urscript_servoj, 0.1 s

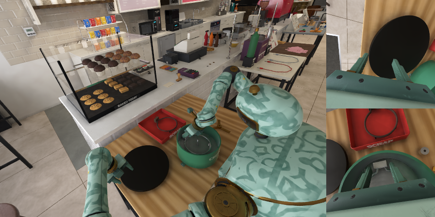R joints 131 18 -110 129 -135 91 -94, 466 -46 93, 52 1 -86, 0 -100 0, 50. L joints 100 67 -80 95 137 -104 61, 533 345 68, 0 -31 -95, 0 -95 31, 69. Torso joints 196. Base. Camera 90 442 730, 61 -52 -59, -69 -72 -8
servoj([2.2938, 0.3215, -1.9126, 2.2490, -2.3476, 1.5929, -1.6392]) # right
rq_move(139) # right
servoj([1.7421, 1.1625, -1.4032, 1.6502, 2.3841, -1.8183, 1.0595]) # left
rq_move(96) # left
set_torso([0.196])
set_base([0.000, 0.000, 0.0000])

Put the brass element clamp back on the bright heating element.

servoj([2.3562, 0.4193, -1.8345, 2.2532, -2.1584, 1.6027, -1.7795]) # right
servoj([1.7427, 1.1608, -1.4036, 1.6507, 2.3834, -1.8185, 1.0618]) # left
set_base([0.000, 0.000, 0.0001])
